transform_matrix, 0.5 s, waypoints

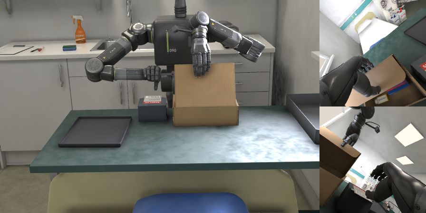R 433 -98 128, 91 7 -41, 41 3 91, 44, tips 15 17 124, 21 76 125, 4 77 125, -13 77 121, -27 80 109. L 561 95 212, 3 1 -100, -100 -6 -4, 54, tips 14 -11 125, 21 -80 125, 4 -80 125, -13 -78 122, -28 -78 109. Base. Camera 2259 136 628, -94 -11 -32, -11 99 -4
right matrix: -0.079 0.411 0.908 0.433 0.997 0.027 0.075 -0.098 0.006 0.911 -0.412 0.128; gripper: 0.044; thumb: 0.015 0.017 0.124; index: 0.021 0.076 0.125; middle: 0.004 0.077 0.125; ring: -0.013 0.077 0.121; little: -0.027 0.080 0.109
left matrix: 0.062 -0.997 0.035 0.561 -0.998 -0.062 0.009 0.095 -0.006 -0.035 -0.999 0.212; gripper: 0.054; thumb: 0.014 -0.011 0.125; index: 0.021 -0.080 0.125; middle: 0.004 -0.080 0.125; ring: -0.013 -0.078 0.122; little: -0.028 -0.078 0.109
base: 0.000 0.000 0.000

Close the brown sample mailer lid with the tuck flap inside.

right matrix: -0.068 0.421 0.905 0.429 0.998 0.028 0.062 -0.109 0.001 0.907 -0.421 0.123; gripper: 0.045; little: -0.028 0.079 0.109
left matrix: 0.064 -0.915 0.399 0.522 -0.998 -0.057 0.031 0.092 -0.006 -0.400 -0.917 0.164; gripper: 0.038; thumb: 0.015 -0.019 0.124; index: 0.021 -0.076 0.125; middle: 0.004 -0.076 0.125; ring: -0.013 -0.076 0.122; little: -0.027 -0.076 0.109
